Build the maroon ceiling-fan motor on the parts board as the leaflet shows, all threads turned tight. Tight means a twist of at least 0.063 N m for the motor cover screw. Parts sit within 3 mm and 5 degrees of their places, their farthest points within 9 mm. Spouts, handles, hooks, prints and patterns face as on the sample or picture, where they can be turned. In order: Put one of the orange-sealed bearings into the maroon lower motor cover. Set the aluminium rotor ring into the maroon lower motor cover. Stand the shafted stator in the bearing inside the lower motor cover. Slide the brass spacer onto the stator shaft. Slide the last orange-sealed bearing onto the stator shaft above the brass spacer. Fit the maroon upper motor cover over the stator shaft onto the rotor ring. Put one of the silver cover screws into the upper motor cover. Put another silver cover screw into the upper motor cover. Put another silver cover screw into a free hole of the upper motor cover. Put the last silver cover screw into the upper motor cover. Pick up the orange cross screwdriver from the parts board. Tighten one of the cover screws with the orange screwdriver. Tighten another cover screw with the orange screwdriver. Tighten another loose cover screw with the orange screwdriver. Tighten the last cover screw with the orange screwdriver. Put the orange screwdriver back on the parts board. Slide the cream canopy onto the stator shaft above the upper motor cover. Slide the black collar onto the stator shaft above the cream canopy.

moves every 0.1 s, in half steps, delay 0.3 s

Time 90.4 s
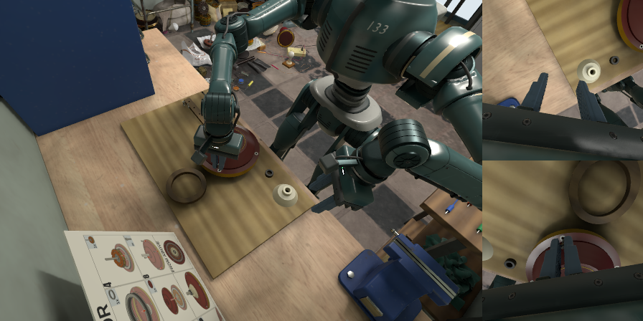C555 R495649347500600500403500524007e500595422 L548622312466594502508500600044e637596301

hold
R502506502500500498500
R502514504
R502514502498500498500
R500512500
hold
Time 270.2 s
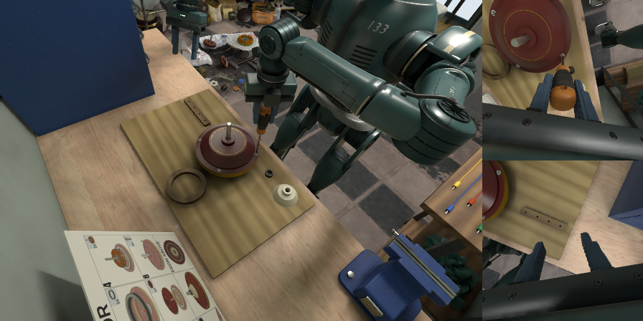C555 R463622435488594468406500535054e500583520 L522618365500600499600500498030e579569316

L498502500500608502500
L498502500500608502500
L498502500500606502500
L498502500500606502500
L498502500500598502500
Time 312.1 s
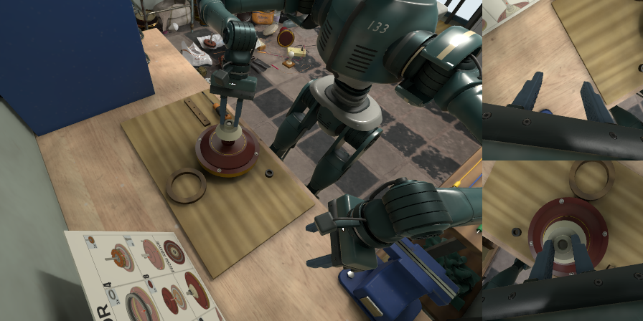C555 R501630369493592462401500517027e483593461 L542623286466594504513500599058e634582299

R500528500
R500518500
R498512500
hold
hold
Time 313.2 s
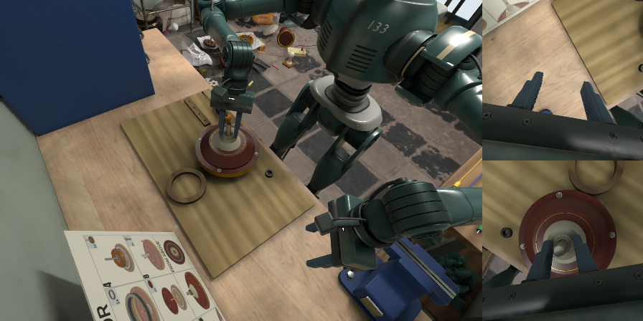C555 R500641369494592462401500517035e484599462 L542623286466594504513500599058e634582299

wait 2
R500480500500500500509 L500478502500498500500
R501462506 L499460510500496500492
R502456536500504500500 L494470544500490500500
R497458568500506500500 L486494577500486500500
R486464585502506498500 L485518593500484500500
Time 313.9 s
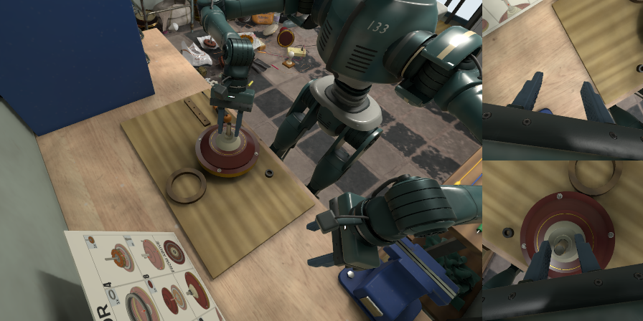C555 R500638369494592462401500517041e484598462 L542619287466594504512500599057e634582299

R475470590502506498500 L485536595500486498500
R463476589502506500500 L487546593500488498500
R451482586502508500500 L487548591500488500500
R444488583502508498500 L487548593502488500500
R440492581502506498500 L485546591502488500500
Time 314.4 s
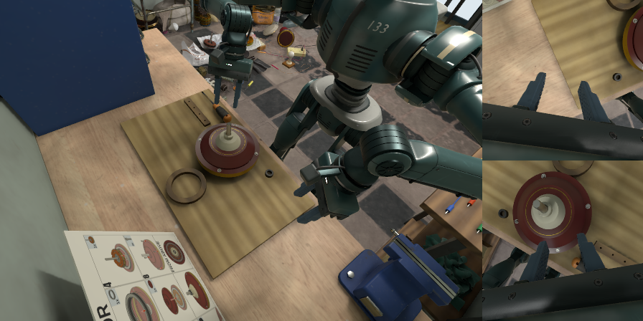C555 R497628390492593463403500522044e483593479 L539622309467594500500500600050e632582299

R438494578502506500500 L485548589500488498500e441512502
R436494578502506500500 L487550589500486498500e437512504
R436494578504508498500 L487556587500486500500
R438492576502508500500 L488562579500486500500
R443492571502506500500 L492570562502486500500
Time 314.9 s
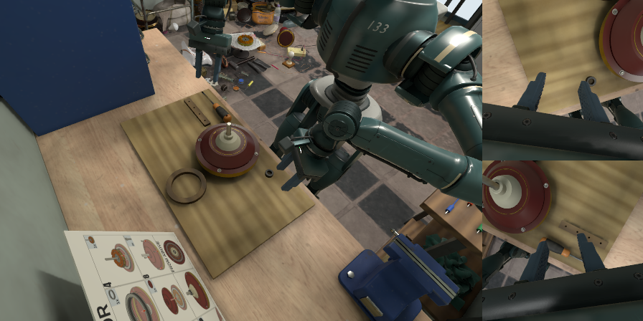C555 R480625413490593465404500529044e490590503 L535636334467594496488500599050e620586299

R450494561502506500500 L494572546502490500500
R463496545 L495560526500492500500
R477498528 L499542510
R489500513 L502524502500498500500
L500510500
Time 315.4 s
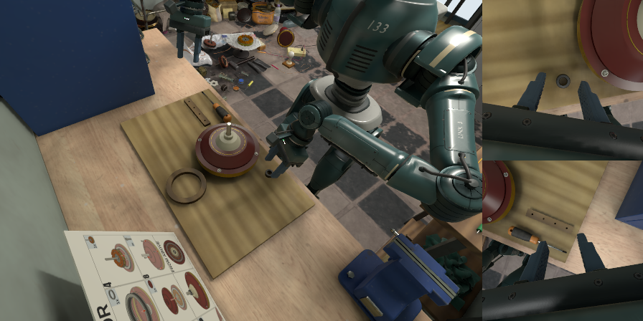C555 R465623432488594467406500535044e498587518 L532654352468595493476500597050e604595303

hold
L500500500
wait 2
L502506498
L502512498500500498500
L500514498
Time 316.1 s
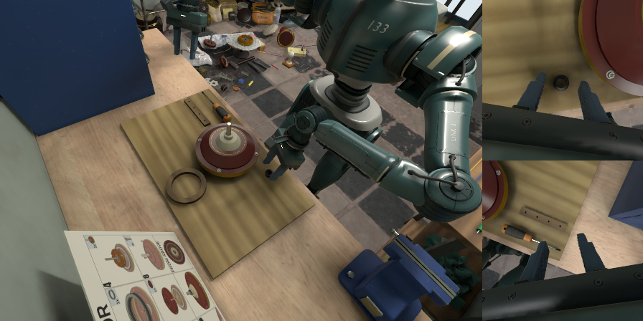C555 R463623435488594468406500535044e500587520 L532659353468595492475500597050e602599304

L500512500e500498498
L502508500
hold
hold
L500500500500500500464
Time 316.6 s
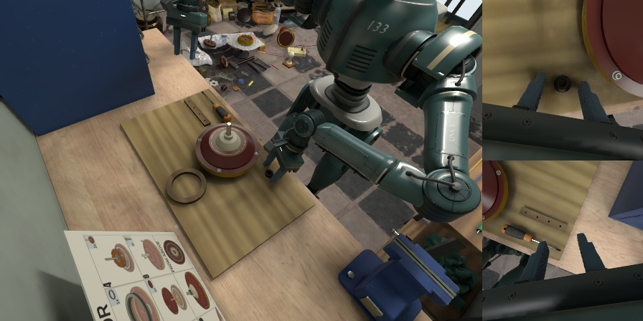C555 R463623435488594468406500535044e500587520 L532662352469595492475500597050e602600304

hold
hold
hold
hold
hold
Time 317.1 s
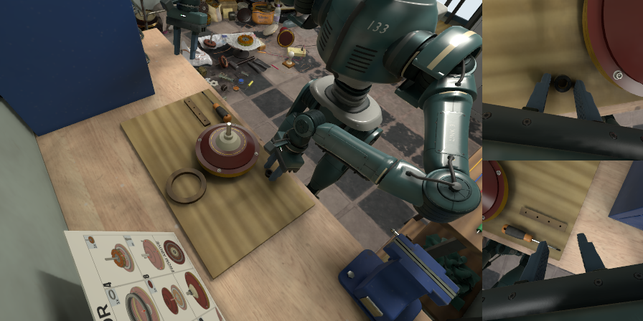C555 R463623435488594468406500535044e500587520 L533662353469595492475500597031e602599304

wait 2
L498480500500502500500
L494458503
L479438510500504500500
L464426521500506500500
L453422526500508500500
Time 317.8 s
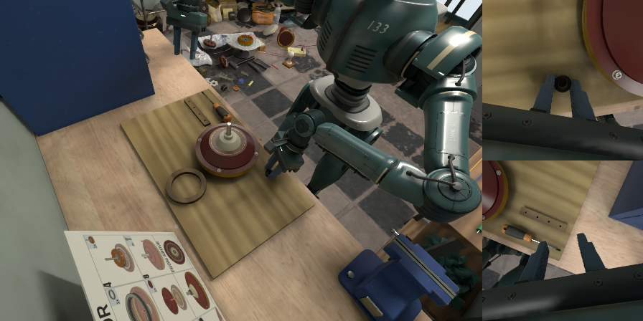C555 R463623435488594468406500535044e500587520 L532660352469595492475500597025e602599304

L445424529500510500500
L441428530500510500500e444458523
Re500494502 L439430532500508500500
L438430534500508500500
L438434534502510502500
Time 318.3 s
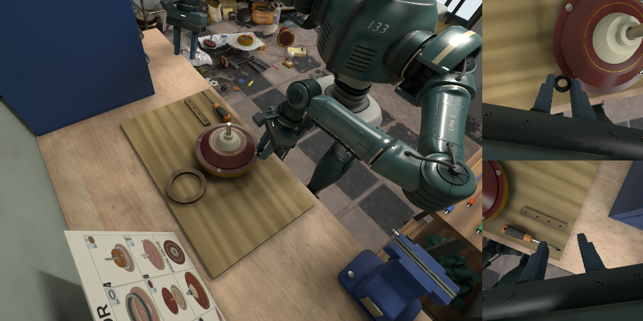C555 R463623435488594468406500535044e500587520 L522641358469595494481500598025e591590307

L439450532500512502500
L443468531500510500500
L462494520500508500500
L483516508
L496518502500502502500
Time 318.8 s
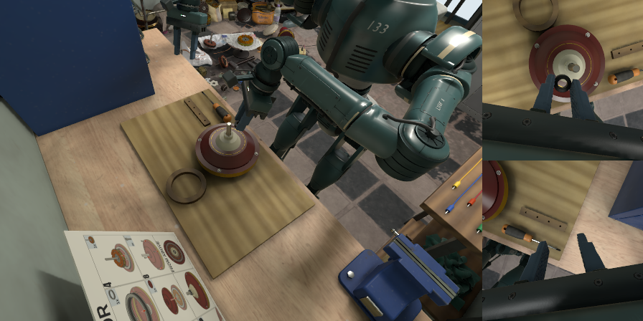C555 R463623435488594468406500535044e500586520 L505623367468595497491500600025e576580316

L500510500
L500504500
hold
hold
L502506500
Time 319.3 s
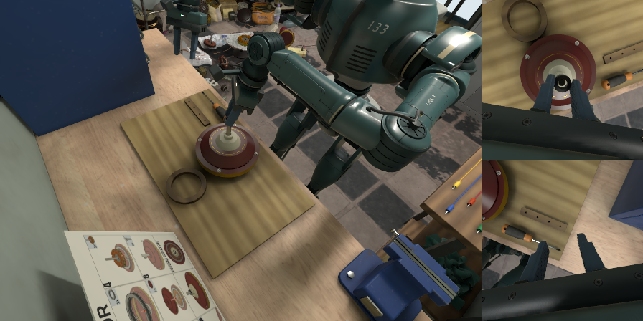C555 R463623435488594468406500535044e500586520 L500624370468595498495500600025e572580320

L502512500
L502512500
L500510500
L500508500
L500508500
hold
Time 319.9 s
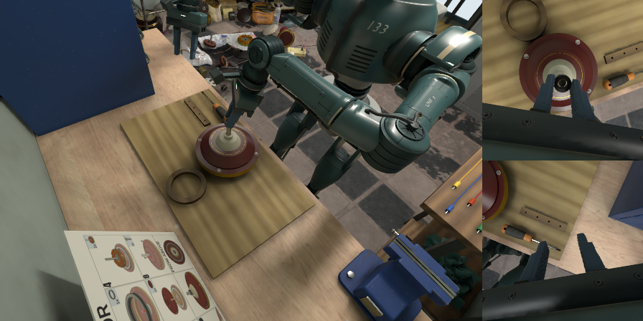C555 R463623435488594468406500535044e500586520 L500626370468595498495500600025e572582319

hold
L500526500
L500542500
L500550500
L500550500
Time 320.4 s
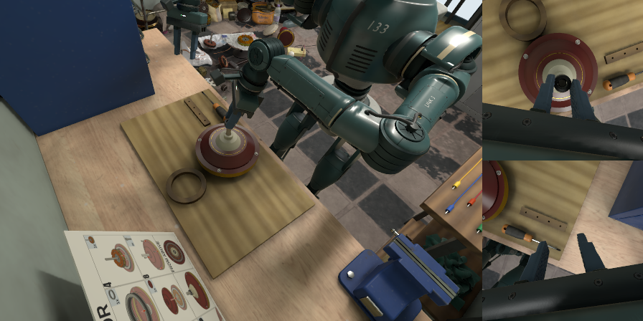C555 R463623435488594468406500535044e500586520 L500627370467594498495500600025e572582319

L500544500
L500534500
L500522500
hold
hold
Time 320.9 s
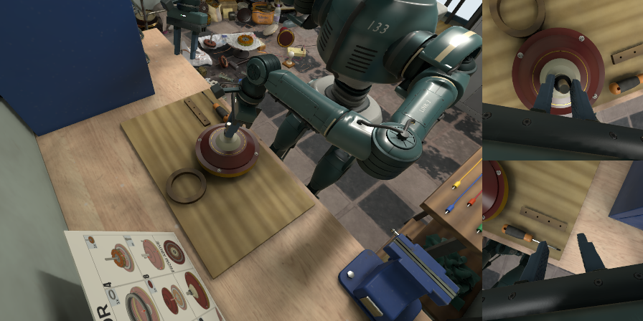C555 R463623435488594468406500535044e500586520 L500636370467594498495500600025e573587319

L502510500
L502502500500500496510
L500500500500500496508
R500498500
hold
hold
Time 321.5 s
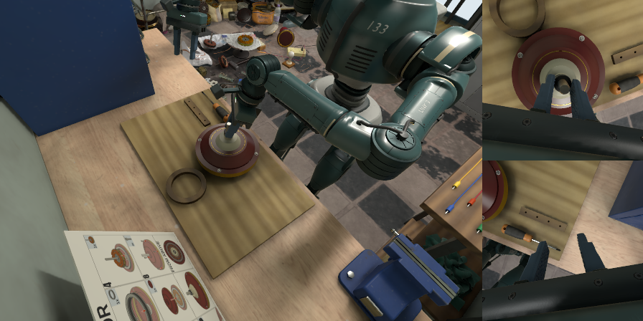C555 R463623435488594468406500535044e500586520 L500636370468595498495500600029e573587319

hold
L500484500500500500512
L506468501
L530462501
L554462501500500500529
L568458503
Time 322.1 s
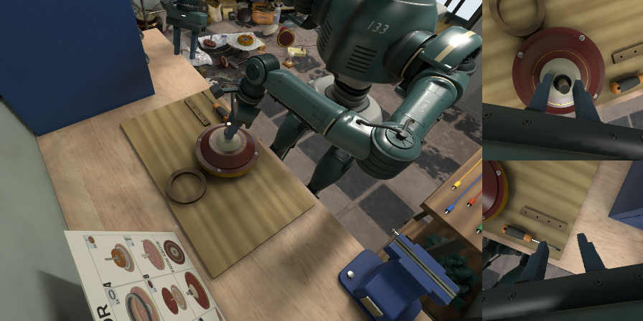C555 R463623435488594468406500535044e500586520 L500635370468595498495500600032e572586319

L572452503
L562452504
L546454502
L532466501
L520478500
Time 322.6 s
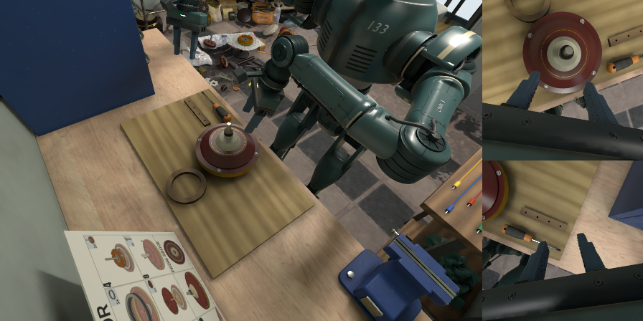C555 R463623435488594467406500535044e500586520 L514623371468595498495500600070e579581314

L510488501
L502496500500500500500
hold
hold
hold
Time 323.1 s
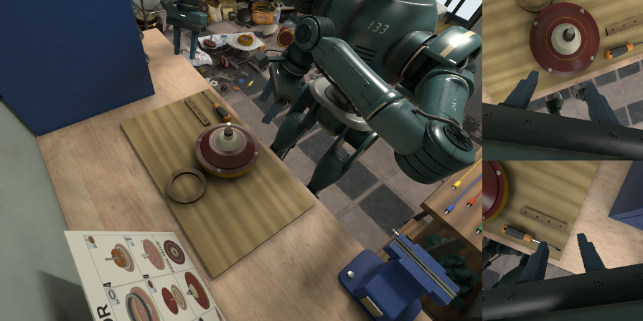C555 R463623435488594468406500535044e500586520 L523615371468595498495500600070e583576312

hold
hold
hold
hold
hold
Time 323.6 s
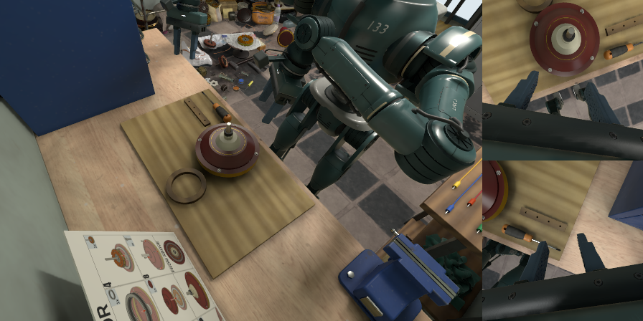C555 R463623435488594468406500535044e500586520 L523615371468595498495500600070e583576312

hold
hold
hold
hold
hold
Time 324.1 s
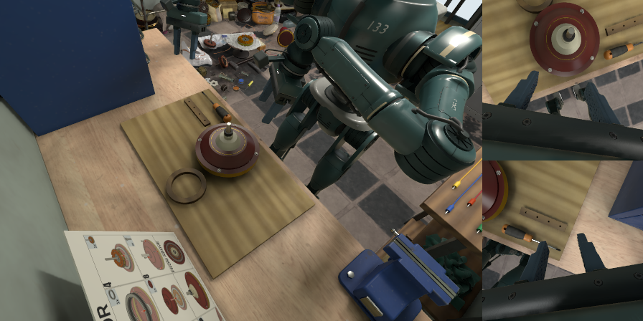C555 R463623435488594468406500535044e500586520 L523615371468595498495500600070e583576312

done
